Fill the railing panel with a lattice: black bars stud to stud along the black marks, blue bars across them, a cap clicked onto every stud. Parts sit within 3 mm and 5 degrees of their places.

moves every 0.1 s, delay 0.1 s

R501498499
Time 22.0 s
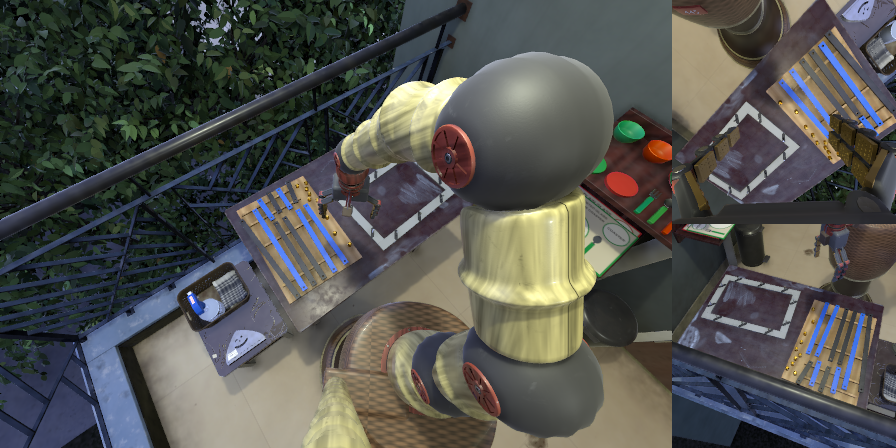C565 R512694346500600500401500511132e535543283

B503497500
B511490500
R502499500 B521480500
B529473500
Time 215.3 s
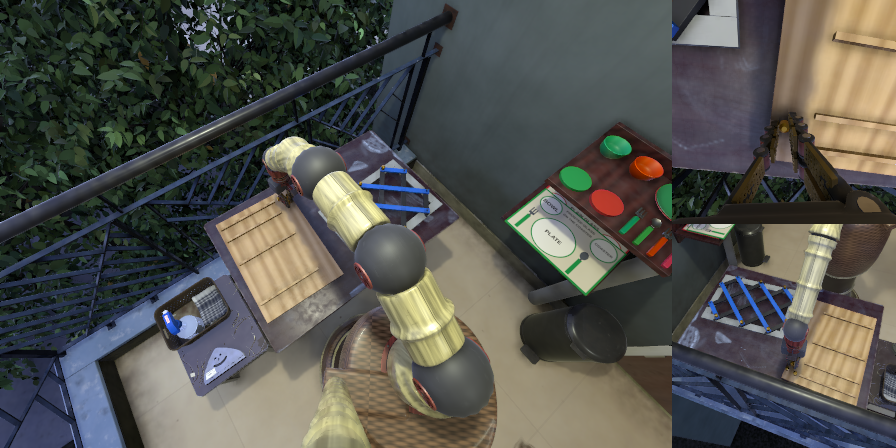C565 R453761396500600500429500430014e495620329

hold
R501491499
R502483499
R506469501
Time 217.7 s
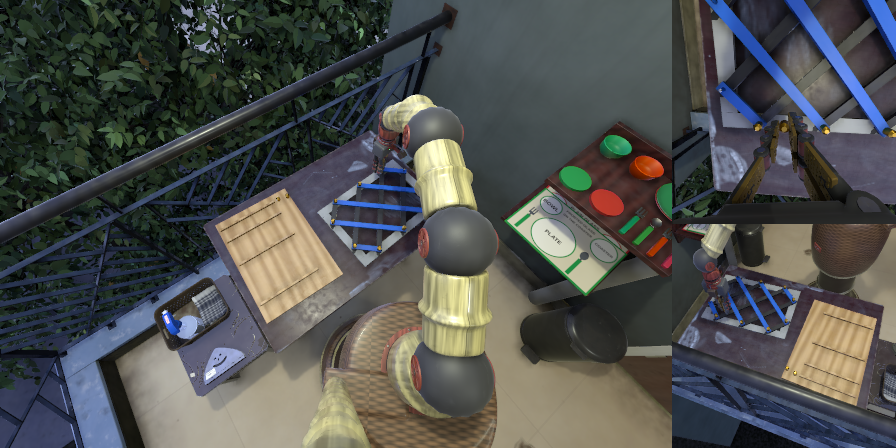C565 R554746427499600500429499430014e553611344

R552499515
R548500513
R541502511
R528507507
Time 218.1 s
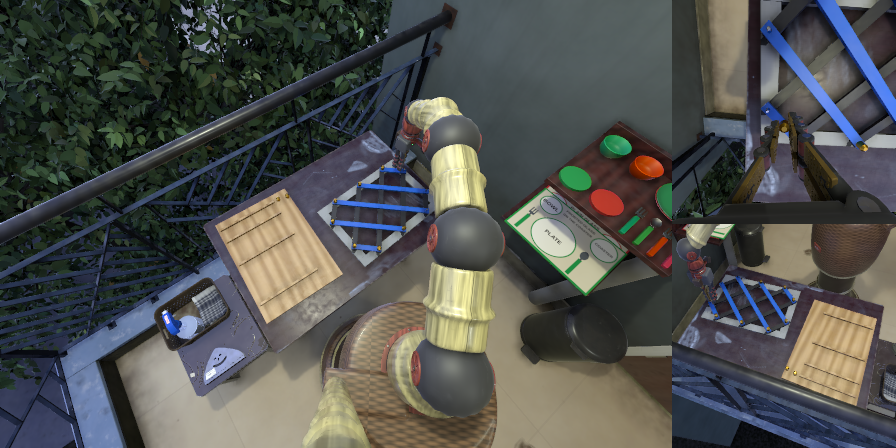C565 R574747433499600499429499430014e564618346

R516510504
R506510501
R501508500
hold
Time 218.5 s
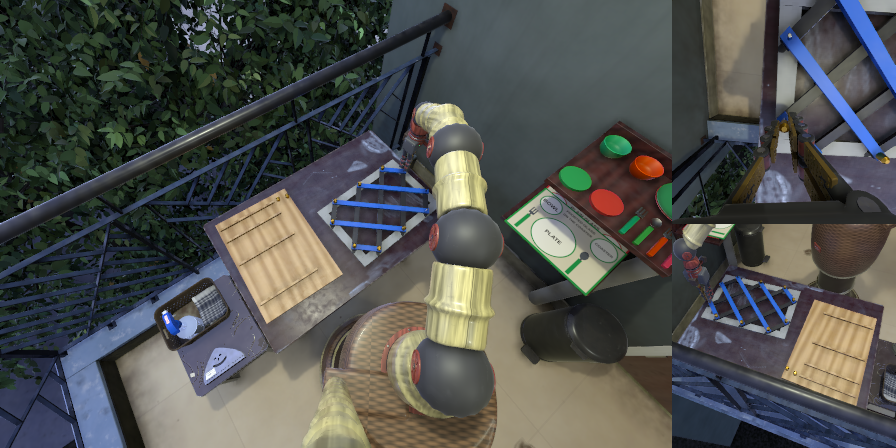C565 R578752434500600500429499430014e566624347

hold
R500497499
hold
R500499498
R500500499
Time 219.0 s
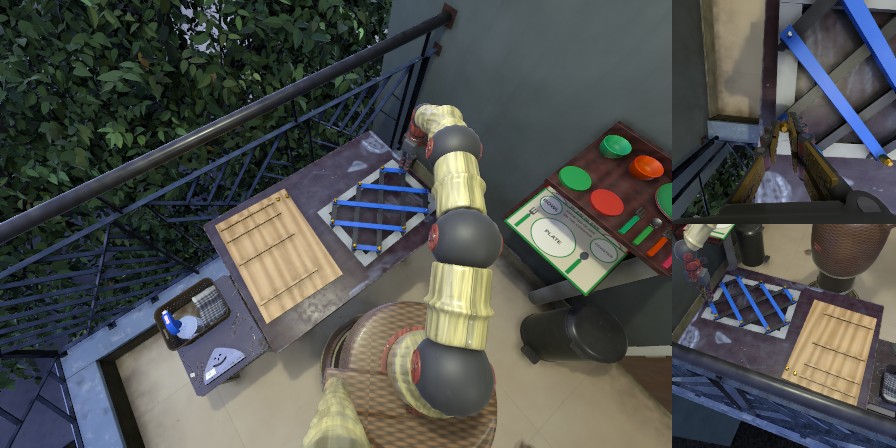C565 R578752434500600500429500430014e566624347

R500502499
R501503499
R501504498
hold
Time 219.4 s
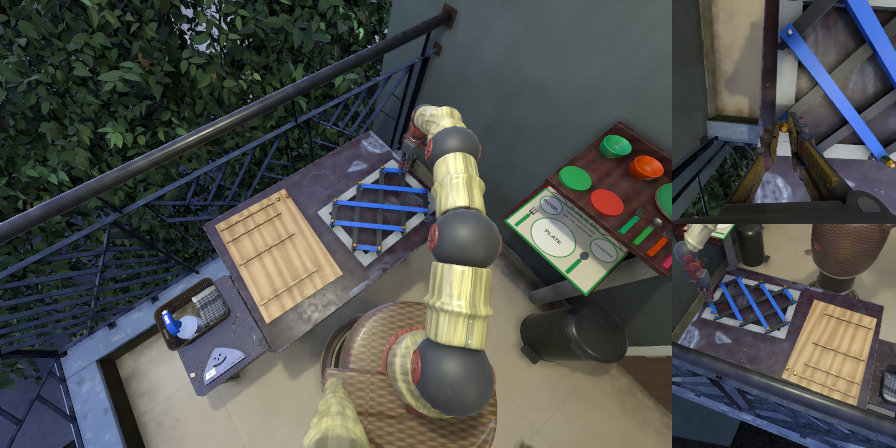C565 R578754434500600500429500430014e566626347

hold
hold
hold
hold
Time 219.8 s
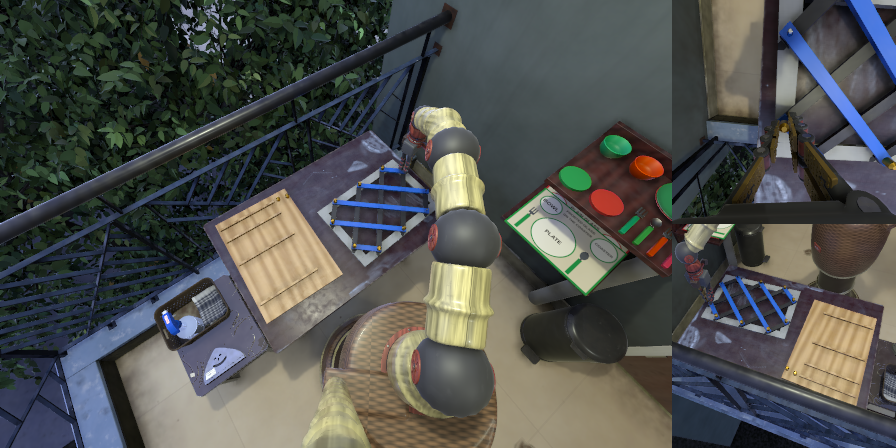C565 R578755434500600500429500430014e566626347

R500503499
R500507499
R500509498
R500509498
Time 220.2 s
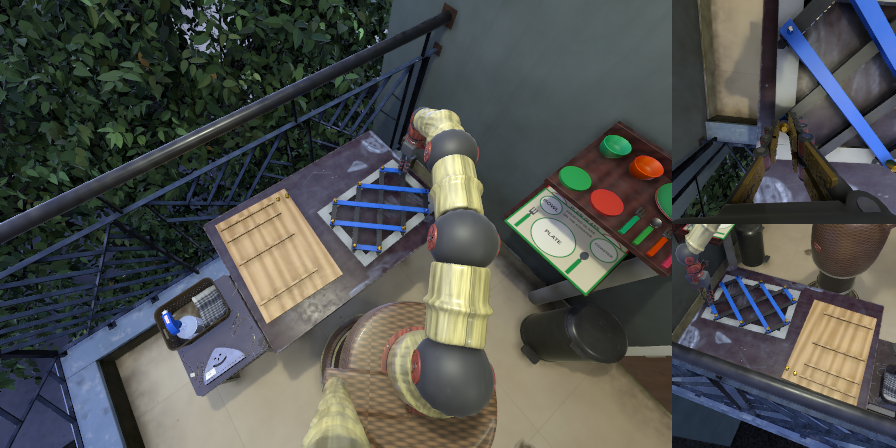C565 R578757435500600500429500430014e566628348

R500509498
R500508498
R500504498
R500500498
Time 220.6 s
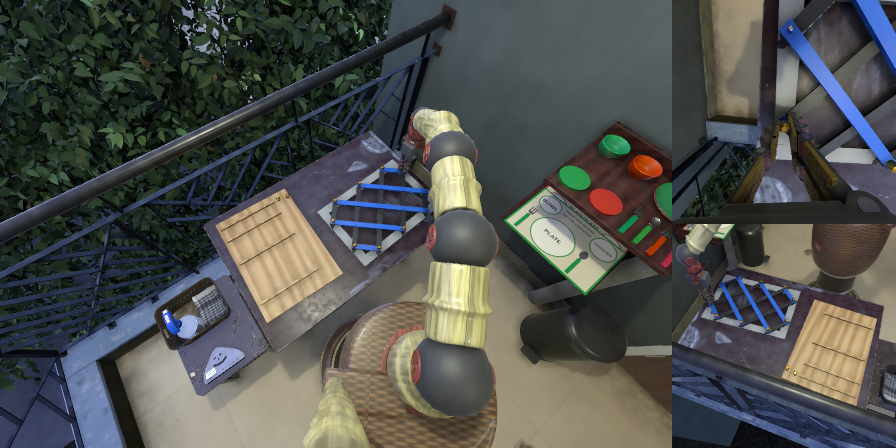C565 R578757435500600500429500430014e566629349

R500498498
R500496498
hold
hold
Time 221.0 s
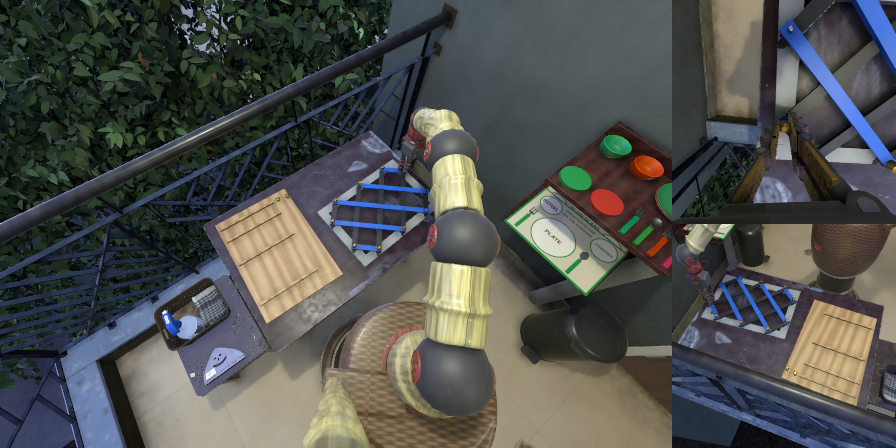C565 R578756434500600500429500430014e566627347

hold
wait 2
R501496498500501501510
R501496498500500501509
R500496498500500500500
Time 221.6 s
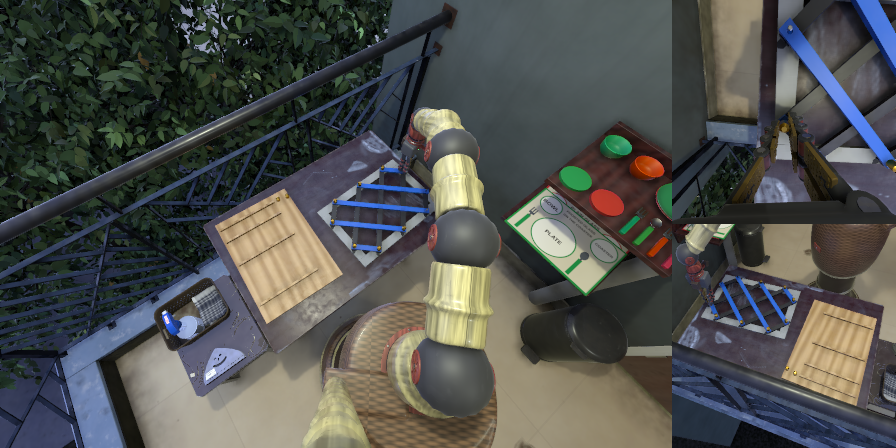C565 R578756434500600500428500430014e566627347

hold
hold
R501499499
hold
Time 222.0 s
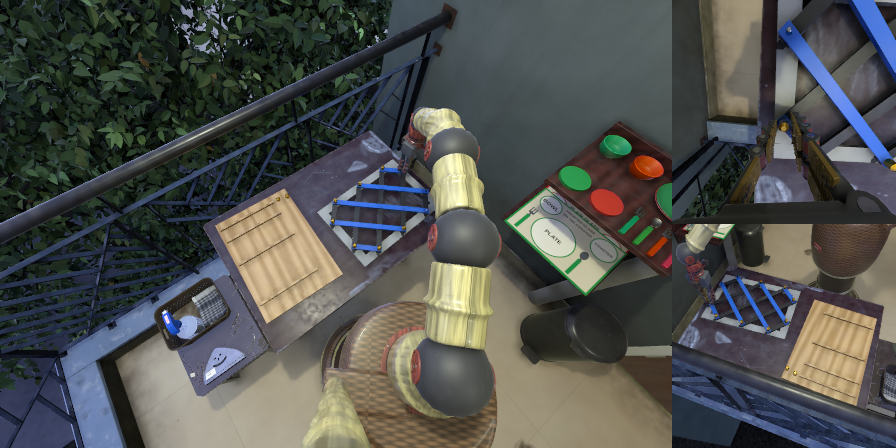C565 R578756434500600500428500430023e566627347

hold
hold
hold
R500491498
R497483498
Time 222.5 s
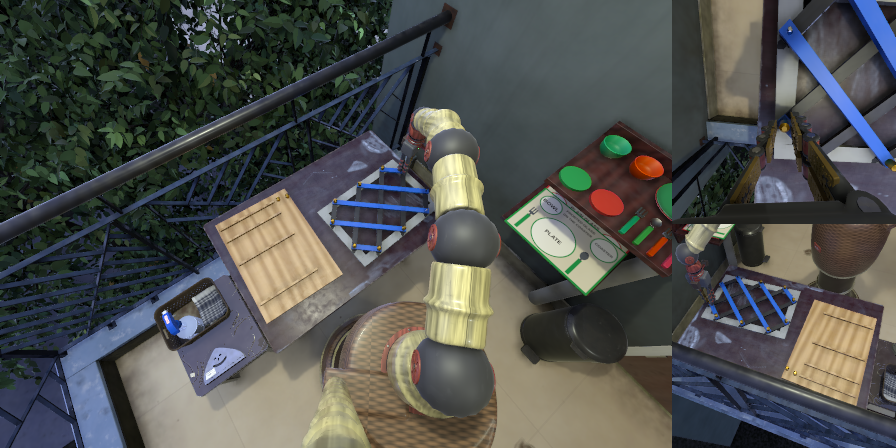C565 R578756434500600500428500430023e566626347

R486475496
R472474491500501500503
R458482488500502500500
R450492487499502500500
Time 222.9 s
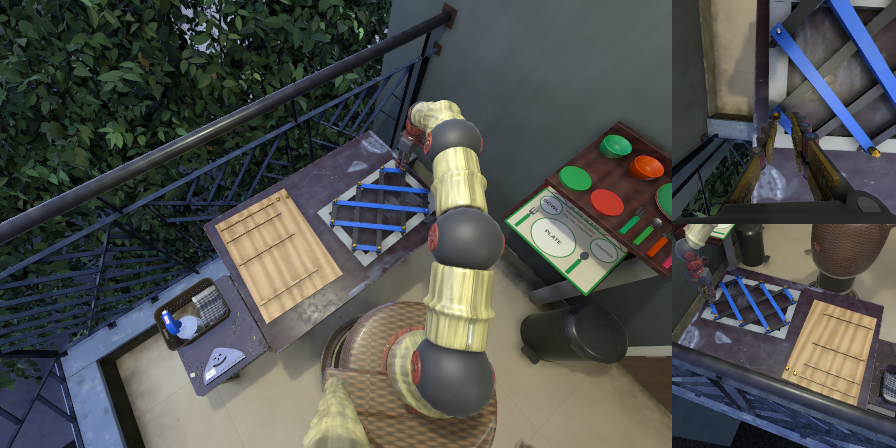C565 R570746432500600501427501431023e559615345

R447499486499502500500
R447498487500502501500
R447498485500502501500
R448497486500502501500
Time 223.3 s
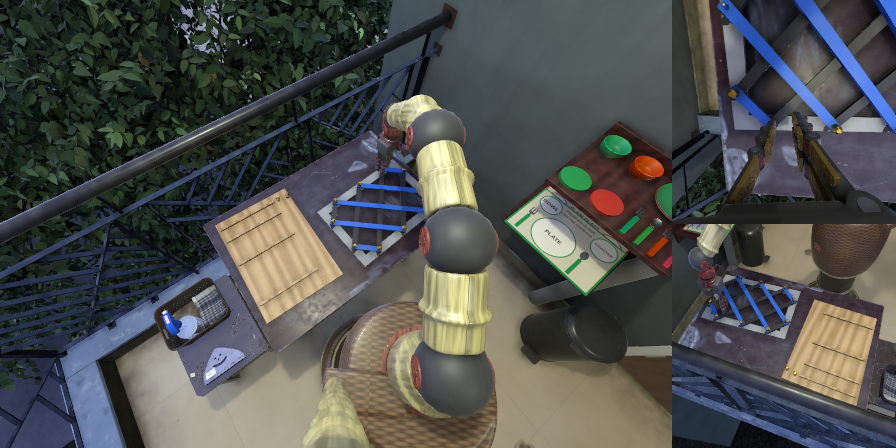C565 R547746426500600500425500433026e547609343

R447498486499502501500
R447498486500502500500
R447498486500502500500
R447497486500502501500
